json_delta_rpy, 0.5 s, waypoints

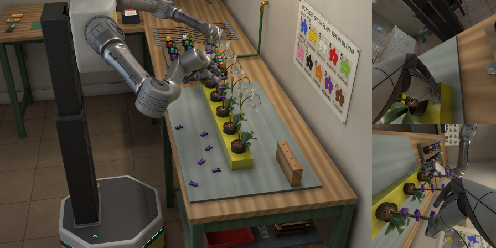R 524 -176 244, 70 7 -71, -9 100 1, 13, tips 16 30 122, 18 72 124, 7 47 79, -11 44 71. L 527 148 64, 11 -17 -98, 87 50 1, 0, tips 19 -46 120, 20 -55 121, 7 -49 67, -11 -47 60. Base. Camera 133 -1901 1163, 12 83 -54, 99 -16 -2

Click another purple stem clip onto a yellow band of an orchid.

{"right": {"position": {"x": -45.5, "y": -2.0, "z": -6.2}, "rotation": {"roll": -0.2, "pitch": -0.4, "yaw": 1.1}, "index": {"index_x": -0.3, "index_y": 0.5, "index_z": 0.1}, "middle": {"middle_x": 0.0, "middle_y": 0.1, "middle_z": 0.1}, "ring": {"ring_x": 0.0, "ring_y": 0.3, "ring_z": -0.6}}, "left": {"position": {"x": 0.0, "y": 0.7, "z": -9.5}, "rotation": {"roll": -0.2, "pitch": 0.1, "yaw": 0.1}, "thumb": {"thumb_x": 3.0, "thumb_y": -27.0, "thumb_z": -13.0}, "index": {"index_x": 4.8, "index_y": 22.8, "index_z": -15.1}, "middle": {"middle_x": 0.0, "middle_y": 0.8, "middle_z": 0.6}, "ring": {"ring_x": 0.0, "ring_y": -0.1, "ring_z": 0.0}}, "base": {"forward": 0.0, "left": 0.1, "turn_left": 0.0}}
